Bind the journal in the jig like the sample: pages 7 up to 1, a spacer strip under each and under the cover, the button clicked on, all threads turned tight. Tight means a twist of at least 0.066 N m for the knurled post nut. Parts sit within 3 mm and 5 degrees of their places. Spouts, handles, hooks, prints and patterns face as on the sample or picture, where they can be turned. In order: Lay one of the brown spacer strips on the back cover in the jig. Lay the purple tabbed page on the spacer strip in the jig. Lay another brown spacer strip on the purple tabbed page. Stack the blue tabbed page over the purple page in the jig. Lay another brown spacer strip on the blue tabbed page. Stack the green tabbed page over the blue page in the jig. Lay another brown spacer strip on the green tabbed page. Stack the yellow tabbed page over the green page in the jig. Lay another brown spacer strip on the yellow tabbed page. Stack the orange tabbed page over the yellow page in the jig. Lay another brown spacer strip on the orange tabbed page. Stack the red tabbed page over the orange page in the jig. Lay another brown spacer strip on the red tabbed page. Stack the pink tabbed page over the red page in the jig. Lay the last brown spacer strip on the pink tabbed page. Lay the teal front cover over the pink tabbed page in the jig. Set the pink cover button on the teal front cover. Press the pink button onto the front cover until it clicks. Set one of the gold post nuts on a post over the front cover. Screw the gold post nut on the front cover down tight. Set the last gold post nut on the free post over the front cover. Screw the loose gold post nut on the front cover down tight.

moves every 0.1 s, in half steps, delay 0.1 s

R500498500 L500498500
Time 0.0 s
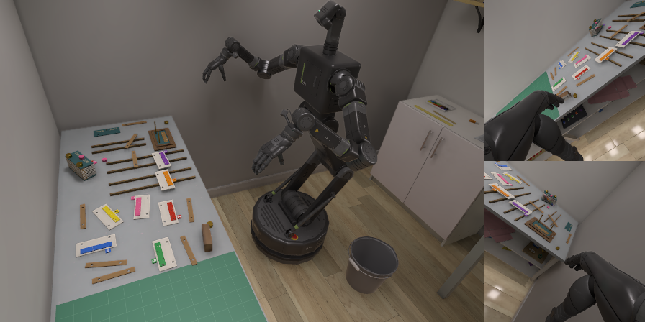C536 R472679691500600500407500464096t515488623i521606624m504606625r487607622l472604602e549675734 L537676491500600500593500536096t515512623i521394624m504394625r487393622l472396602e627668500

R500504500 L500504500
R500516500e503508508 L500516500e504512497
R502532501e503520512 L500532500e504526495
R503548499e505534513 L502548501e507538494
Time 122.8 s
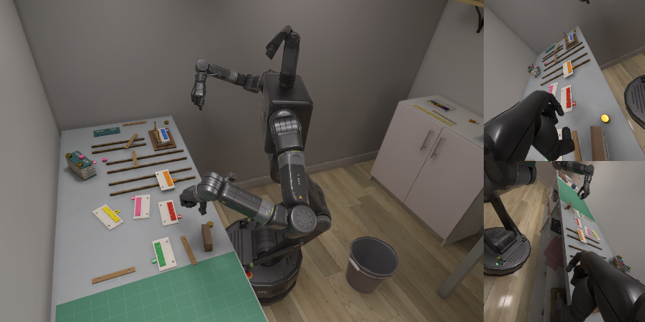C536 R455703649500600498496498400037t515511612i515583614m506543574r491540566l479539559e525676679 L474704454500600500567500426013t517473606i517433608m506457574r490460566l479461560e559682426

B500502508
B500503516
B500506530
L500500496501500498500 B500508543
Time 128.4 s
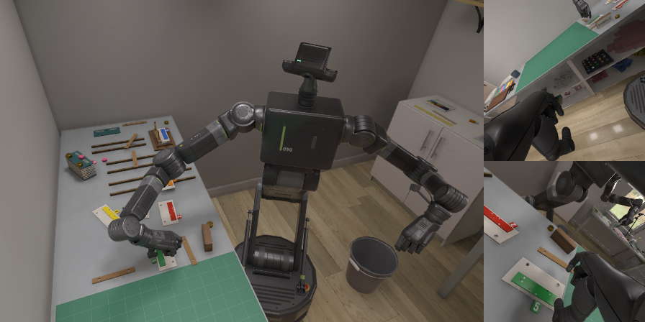C536 R448728424504600502592496540037t515511612i515583614m506543574r491540566l479539559e444674482 L651704422500600500584500555013t517473606i517433608m506457574r490460566l479461560e693682501

hold
hold
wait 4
R497498507t500498504i500502504
R492498516
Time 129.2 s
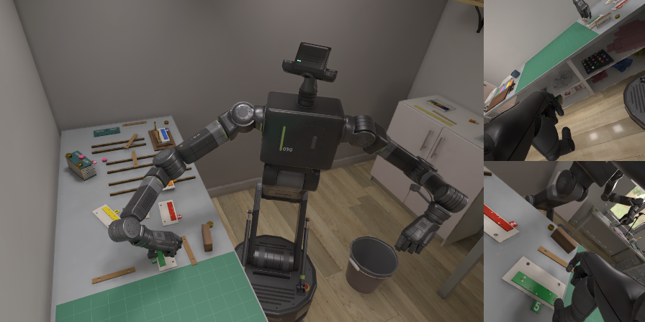C536 R448728424503600502592496540037t515511612i515583614m506543574r491540566l479539559e444674482 L651704422500600500584500555013t517473606i517433608m506457574r490460566l479461560e693682501

R484500530497500501500i500502503
R478500541t500499502
R476504546
R476510546
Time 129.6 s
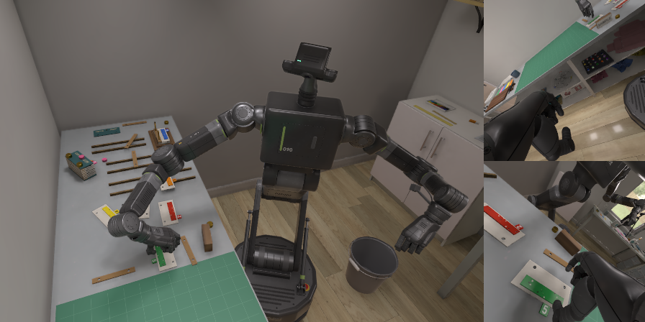C536 R444728431503600501592497540040t515509616i515585618m506543574r491540566l479539559e440673490 L651704422500600501584500555013t517473606i517433608m506457574r490460566l479461560e693682501

R481518535
R490526522
R496534509
R499538502
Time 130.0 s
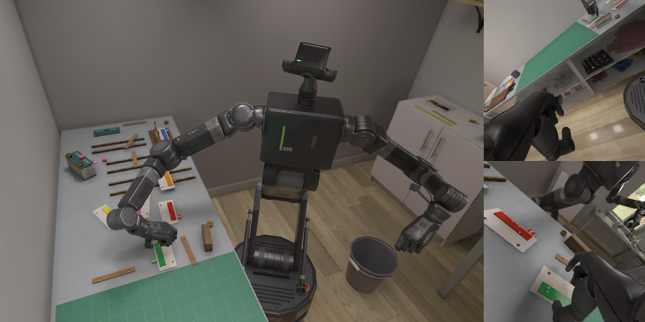C536 R441733437503600501592497540041t515509617i515585618m506543574r491540566l479539559e439674494 L651704422500600500584500555013t517473606i517433608m506457574r490460566l479461560e693682501

R500536500
R500530500
R500520500
R500518500t500502497i500497496
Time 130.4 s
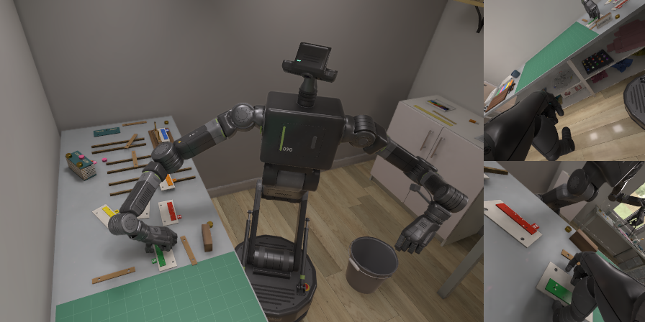C536 R441739437503600500592497540040t515509616i515585618m506543574r491540566l479539559e440676493 L651704422500600500584500555013t517473606i517433608m506457574r490460566l479461560e693682501

Rt500504493i500495492
Rt500504497i500498499
Rt500505499i500497500m500500499r500501499l500501499
Ri500495502m500500497r500500497l501500497
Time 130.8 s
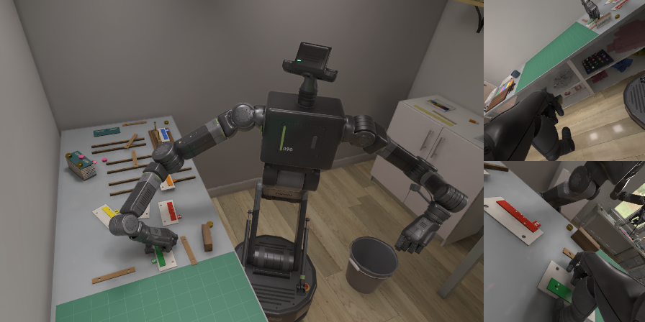C536 R441740437502600500592498540036t515512611i515582613m506543574r491540566l479539559e441676493 L651704422500600500584500555013t517473606i517433608m506457574r490460566l479461560e693682501

R504502502t500505500i500495499l501500497
R502496501i501495499m500500497r500500497l501500497
R502482501m500500497r499500497l500500497
R500470500
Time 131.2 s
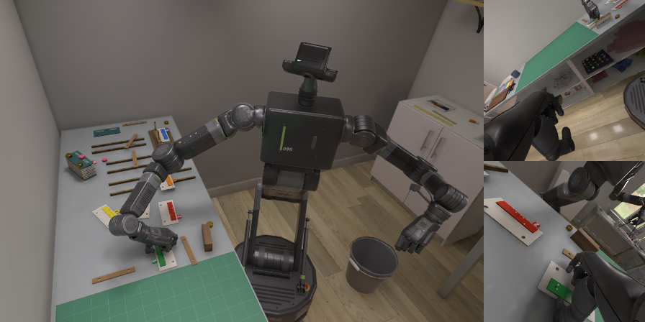C536 R441740437503600501592497540034t515513611i515580613m506543570r491540562l479539556e440676493 L651704422500600500584500555013t517473606i517433608m506457574r490460566l479461560e693682501

R500462500m500500497r500500497l500501498
R500462500
R500470500m500500497r500501498
R500480500
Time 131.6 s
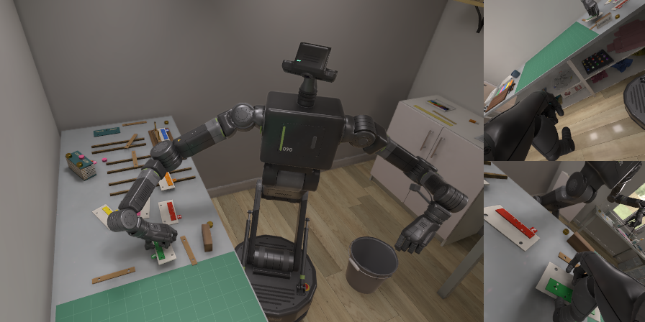C536 R441733437503600501592497540033t515514611i516580613m506543567r490540559l479540553e439674495 L651704422500600500584500555013t517473606i517433608m506457574r490460566l479461560e693682501

R501490498m500501498r499501499l500501499
R501496498
hold
Rr500502499
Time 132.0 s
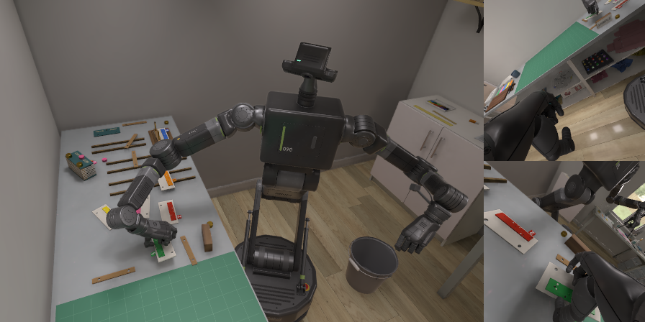C536 R441731437503600501592497540033t515514611i516580613m506544565r490541558l478541552e439673495 L651704422500600500584500555013t517473606i517433608m506457574r490460566l479461560e693682501

hold
R498492499500502500500
R495482502500508500500
R488458503502520501500
R480434504504532502500
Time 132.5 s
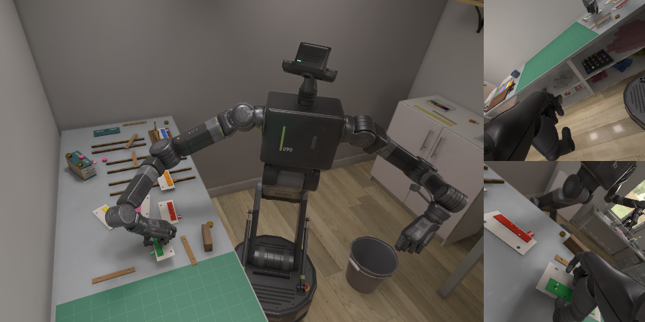C536 R440727437503600501594497534033t515514611i516580613m506544565r490543557l478541552e438672496 L651704422500600501584500555013t517473606i517433608m506457574r490460566l479461560e693682501

R471412506504546502500e473454538
R463400507504558502500e471444548
R458410509504566500500
R458432509505568498500
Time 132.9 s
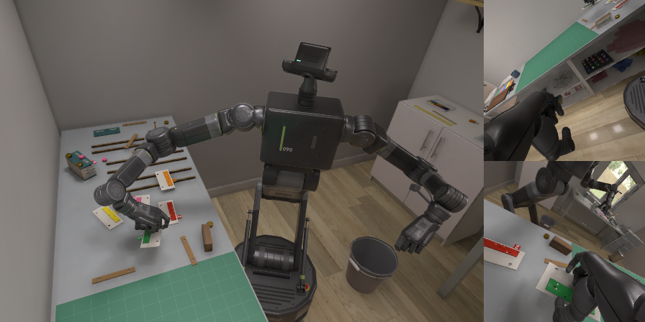C536 R433709439502600503600498497033t515514611i516580613m506544565r490543557l478541552e432662505 L651704422500600500584500555013t517473606i517433608m506457574r490460566l479461560e693682501

R456460508507568499500
R457482506507568499500
R459496507505568498500
R459498507505568498500
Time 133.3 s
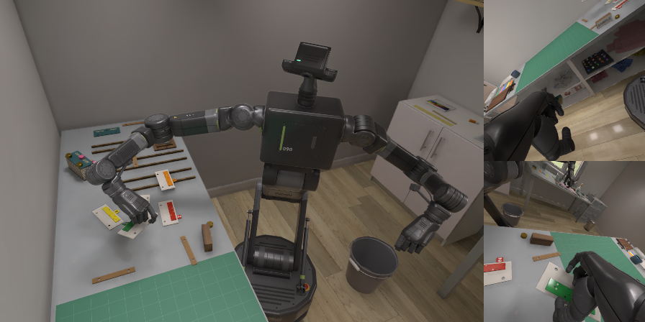C536 R424704441506600505587498450033t515514611i516580613m506544565r490543557l478541552e430653516 L651704422500600500584500555013t517473606i517433608m506457574r490460566l479461560e693682501

R456498508505568498500
R457500506505568498500
R459500507504568497500
R459500507504568497500
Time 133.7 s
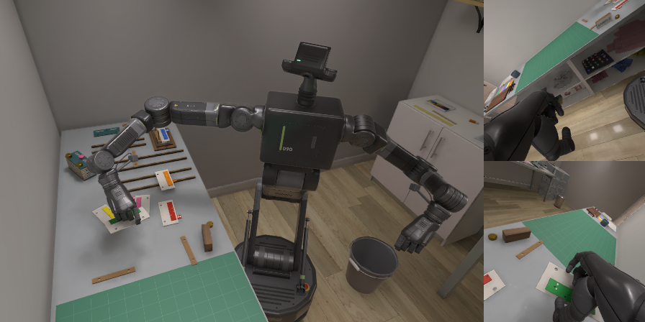C536 R416704442510599505553499416033t515514611i516580613m506544565r490543557l478541552e429639524 L650704422500600500584500555013t517473606i517433608m506457574r490460566l479461560e693682501

R456498508504568497500e507436523
R456500508502568496500
R459498507502564496500
R466500506502554496500t502503499i500497499
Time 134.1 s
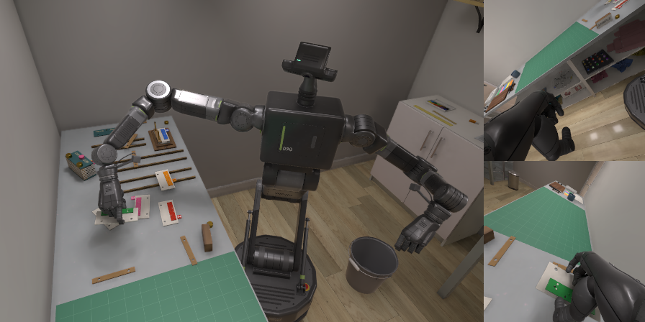C536 R407704444515599501509500400033t515514611i516580613m506544565r490543557l478541552e431627529 L651704422500600500584500555013t517473606i517433608m506457574r490460566l479461560e693682501

R476498504502540496500e506482512
R484500501501528498500e504492511
R492498498500516500500
hold
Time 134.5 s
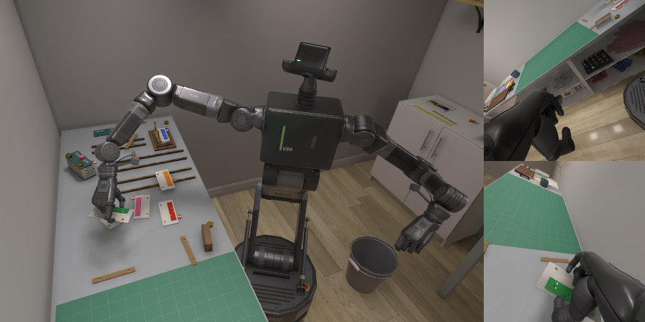C536 R403704445517599498487500401033t517514611i515580613m506544565r490543557l478541552e431624530 L651704422500600500584500555013t517473606i517433608m506457574r490460566l479461560e693682501

Rt499503499
hold
hold
hold
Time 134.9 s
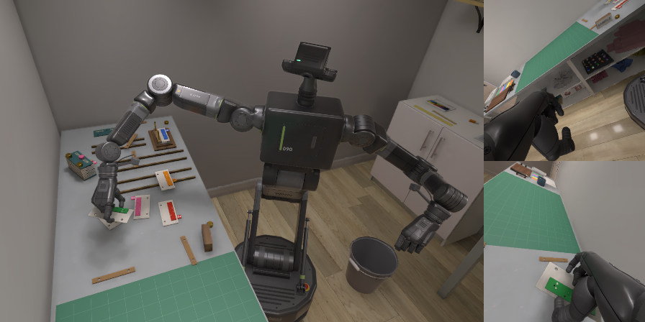C536 R403704445516599498486500401033t516514611i515580613m506544565r490543557l478541552e431624530 L651704422500600500584500555013t517473606i517433608m506457574r490460566l479461560e693682501

hold
hold
R504498497
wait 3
R501500498 B500500498
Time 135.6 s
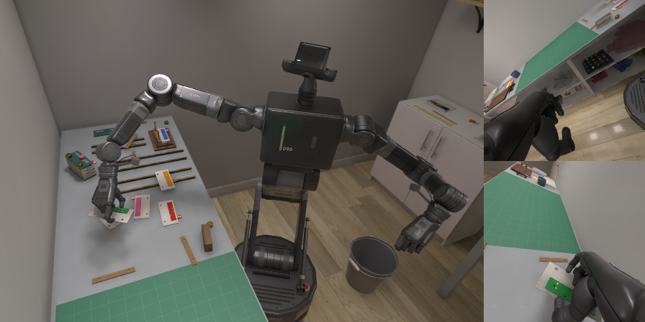C536 R403704445516599498487500401033t516514611i515580613m506544565r490543557l478541552e431624530 L651704422500600500584500555013t517473606i517433608m506457574r490460566l479461560e693682501

B501499492
B502499482
B504498472
B505497462
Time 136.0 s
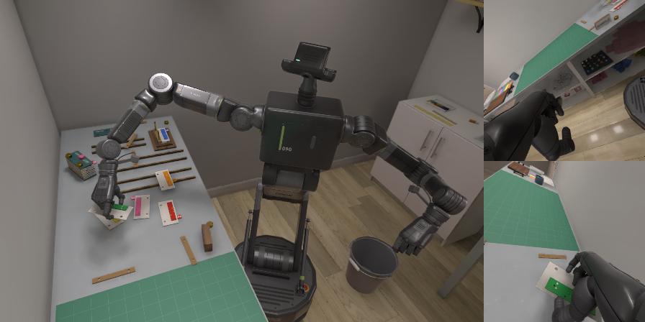C536 R400704452516599497482500402033t516514611i515580613m506544565r490543557l478541552e432624536 L646704418500600500586500551013t517473606i517433608m506457574r490460566l479461560e691682495

Rt498503500i500496499 B506496454
B506496446
B507495439
B508495432
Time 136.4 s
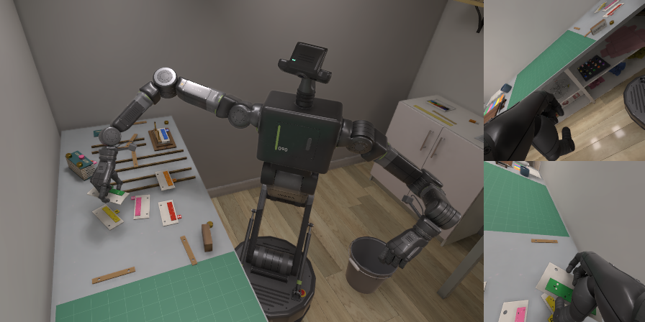C536 R390704476516599495467500406033t515514611i515580613m506544565r490543557l478541552e434624554 L628704404500600500593500537013t517473606i517433608m506457574r490460566l479461560e685682473

B509494427
B509494422
B510494419
B510494416
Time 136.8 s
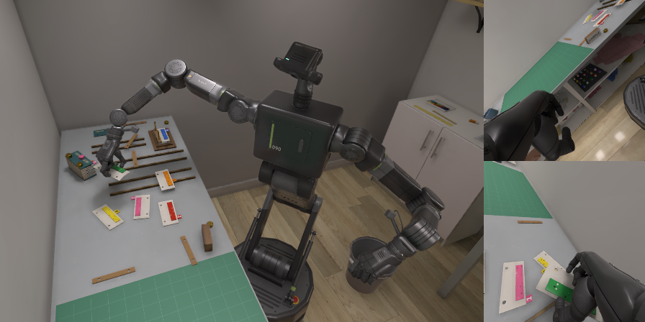C536 R383704512514599492447500415033t515514611i515580613m506544565r490543557l478541552e443624579 L599704390500600500599500515013t517473606i517433608m506457574r490460566l479461560e670682445

B510493415
B510493415
B510493417
B509494420
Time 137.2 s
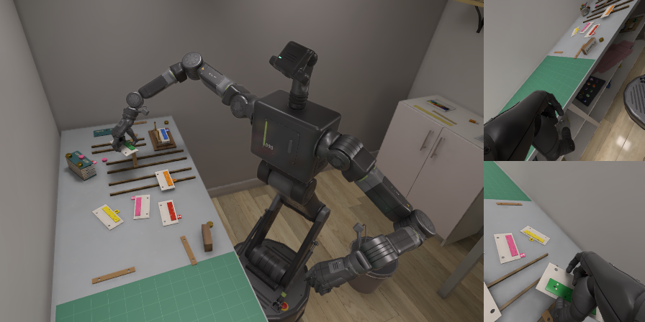C536 R384704554512599488428500431033t515514611i515580613m506544565r490543557l478541552e459624603 L564704382501600500600500491013t517473606i517433608m506457574r490460566l479461560e646682418

B509494424
B509494427
B508495435
B507496441
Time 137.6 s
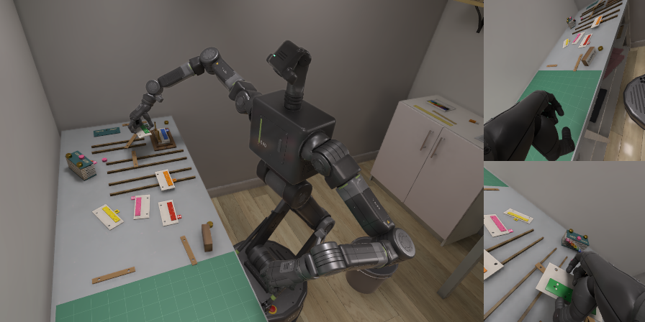C536 R393704588509599486415500447033t515514611i515580613m506544565r490543557l478541552e477624621 L533704383501600500595499470013t517473606i517433608m506457574r490460566l479461560e621682400

B506496449
B505496456
B504497466
B503498475
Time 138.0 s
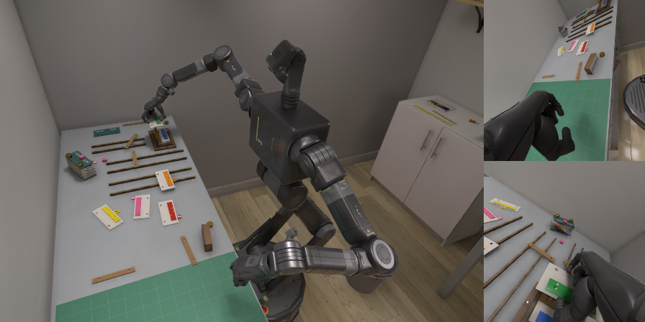C536 R403704608507599485409500459033t515514611i515580613m506544565r490543557l478541552e490624630 L514704386501600500591499458013t517473606i517433608m506457574r490460566l479461560e603682392

B502499485
hold
hold
Rt501504499
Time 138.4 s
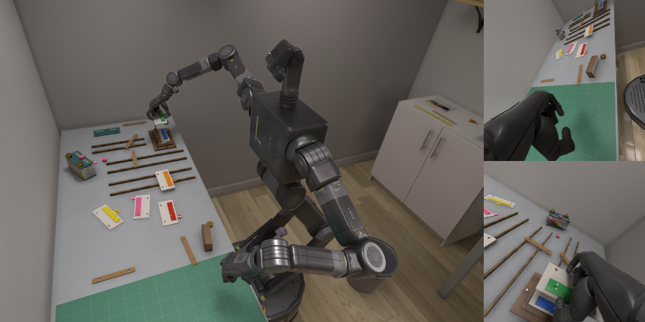C536 R405704612507599485408500462033t515514611i515580613m506544565r490543557l478541552e493624631 L510704387501600500589499455013t517473606i517433608m506457574r490460566l479461560e600682391

hold
hold
R501508507500502500500
R505518513
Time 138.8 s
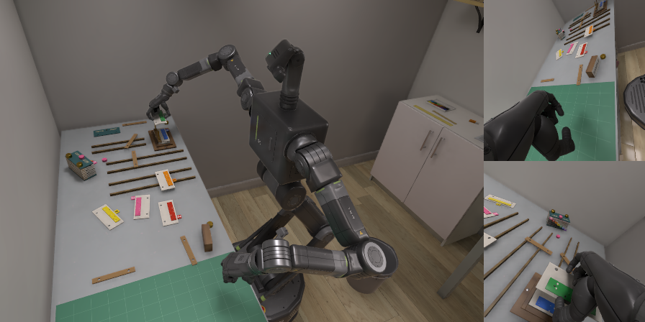C536 R405704613507599485408500462033t516514611i515580613m506544565r490543557l478541552e493624631 L510704387500600500589500455013t517473606i517433608m506457574r490460566l479461560e600682391

R506532512500502500500
R502542505
R499542502
R498534499
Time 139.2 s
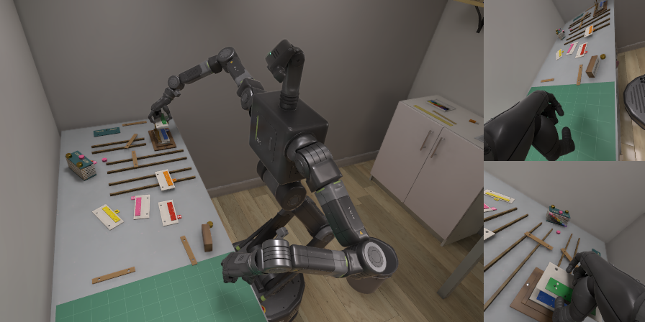C536 R406712615506599484407500463033t516514611i515580613m506544565r490543557l478541552e492628632 L510704387500600500589500455013t517473606i517433608m506457574r490460566l479461560e600682391

R498524499
R499514497
R499508497
R501504498
